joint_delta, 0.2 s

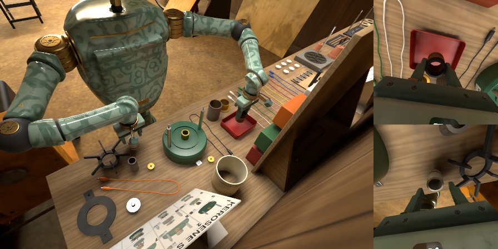R joints 86 41 -100 129 -126 99 59, 295 -139 72, -17 0 -99, 0 -100 0, 62. L joints 93 59 -100 95 -120 93 9, 484 347 89, 1 0 -100, 0 -100 0, 44. Torso joints 379. Base. Camera 782 -258 746, -47 41 -78, 60 80 6

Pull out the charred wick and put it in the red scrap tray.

R473494483483474479504500 L474494500489497473510492 B500500500
